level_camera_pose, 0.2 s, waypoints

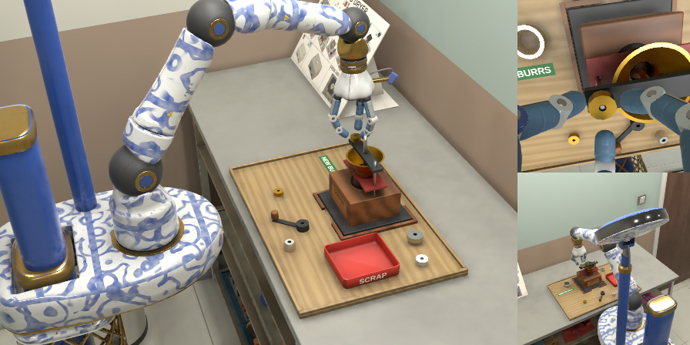R 169 914 1473, 3 99 -10, -35 -8 -93, 33, tips 0 -25 146, 22 11 146, -20 13 146. Base. Camera 1115, -3 57 82, 100 6 0
R542729618503599490465492407033t500500500i500500500m500500500 B500500500

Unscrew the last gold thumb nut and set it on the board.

R542731618503599489435494424034i499501501m499500500
